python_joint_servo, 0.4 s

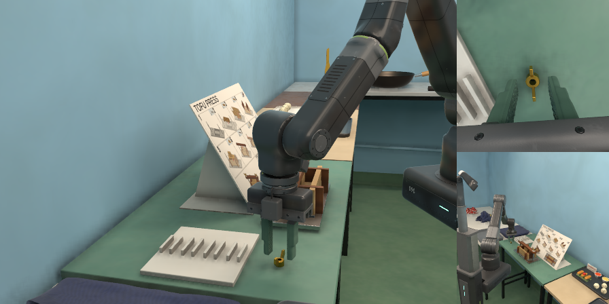R joints -24 55 77 0 47 -25, 595 172 32, 0 0 -100, -76 65 0, 36. Torso joints 491. Base. Camera 826 928 438, -18 -95 -26, -98 19 -3
arm.servo_j([-0.427, 0.965, 1.348, 0.000, 0.827, -0.438])
arm.gripper.move(0.036)
torso.move(0.491)
base.move(0.000, 0.000, 0.000)

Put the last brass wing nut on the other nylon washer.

arm.servo_j([-0.427, 0.997, 1.347, 0.000, 0.796, -0.438])
